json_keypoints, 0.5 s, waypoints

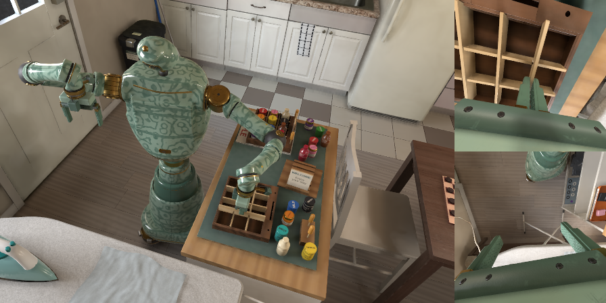R 331 -245 337, 0 0 -100, 0 100 0, 110. L 471 400 80, 2 0 -100, 99 -14 1, 4. Base. Camera 1227 353 1149, -71 -3 -70, -11 99 6
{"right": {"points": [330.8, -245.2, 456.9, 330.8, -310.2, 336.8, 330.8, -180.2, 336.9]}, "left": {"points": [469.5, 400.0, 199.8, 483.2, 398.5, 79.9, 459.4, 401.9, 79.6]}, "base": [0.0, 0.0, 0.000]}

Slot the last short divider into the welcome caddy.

{"right": {"points": [331.2, -244.9, 456.8, 331.1, -309.9, 336.8, 331.2, -179.9, 336.8]}, "left": {"points": [470.7, 398.4, 194.5, 481.7, 397.3, 74.6, 461.9, 400.2, 74.4]}}
